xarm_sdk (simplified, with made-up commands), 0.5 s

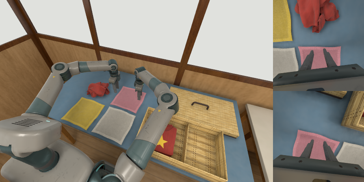R 718 -99 859, 0 -1 -100, -99 -13 0, 43. L 712 123 863, 0 0 -100, 99 13 0, 43. Base. Camera 59 -334 1658, 64 26 -72, 38 -92 1
right.set_servo_cartesian([718.2, -99.5, 859.2, -180.0, -0.4, -82.5])
right.set_gripper_position(286)
left.set_servo_cartesian([711.7, 122.8, 863.2, -179.7, 0.1, 97.6])
left.set_gripper_position(286)
base.move(0.0, 0.0, 0.0)

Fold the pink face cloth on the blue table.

right.set_servo_cartesian([720.1, -102.5, 837.1, -180.2, -0.3, -89.9])
right.set_gripper_position(266)
left.set_servo_cartesian([719.8, 98.9, 837.9, -179.9, 0.2, 90.2])
left.set_gripper_position(266)
base.move(0.0, 0.1, 0.0)
